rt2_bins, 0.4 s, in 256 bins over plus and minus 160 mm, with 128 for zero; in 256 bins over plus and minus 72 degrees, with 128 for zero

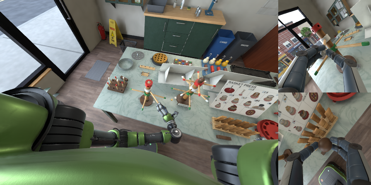R 269 -757 214, 51 -19 -84, -75 -57 -33, 28, tips 0 -23 145, 12 22 146, -12 22 146. L 405 -90 226, 76 64 8, 49 -50 -71, 2, tips 0 11 144, 12 -6 146, -12 -11 146. Base. Camera 97 10 898, 49 10 -86, 20 -98 0

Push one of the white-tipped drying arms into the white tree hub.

0 128 128 128 128 128 128 229 128 128 128 128 128 128 128 128 128 132 131 129 127 129 128 255 128 128 128 128 128 128 128 128 128 128 128 128
